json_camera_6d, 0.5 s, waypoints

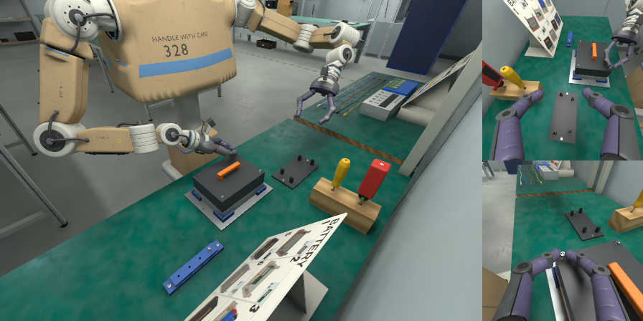R -31 -38 779, 78 17 60, 42 57 -71, 5, tips 0 -11 146, 0 11 146. L 230 -146 718, -46 89 -9, -81 -38 44, 62, tips 0 40 146, 0 -39 146. Base. Camera 578, 2 -78 -63
{"right": {"position": [-0.031, -0.038, 0.779], "rotation": [0.462, -0.804, -0.374, 0.416, 0.569, -0.709], "gripper": 0.005, "thumb": [0.000, -0.011, 0.146], "index": [0.000, 0.011, 0.146]}, "left": {"position": [0.230, -0.146, 0.718], "rotation": [-0.357, -0.271, -0.894, -0.815, -0.377, 0.440], "gripper": 0.062, "thumb": [0.000, 0.040, 0.146], "index": [0.000, -0.039, 0.146]}, "base": [0.000, 0.000, 0.000]}

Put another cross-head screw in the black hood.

{"right": {"position": [-0.031, -0.034, 0.783], "rotation": [0.466, -0.798, -0.382, 0.409, 0.577, -0.707], "gripper": 0.000, "thumb": [0.000, -0.008, 0.145], "index": [0.000, 0.007, 0.145]}, "left": {"position": [0.229, -0.146, 0.718], "rotation": [-0.356, -0.268, -0.895, -0.821, -0.368, 0.437], "gripper": 0.062, "thumb": [0.000, 0.040, 0.146], "index": [0.000, -0.039, 0.146]}, "base": [0.000, 0.000, 0.001]}
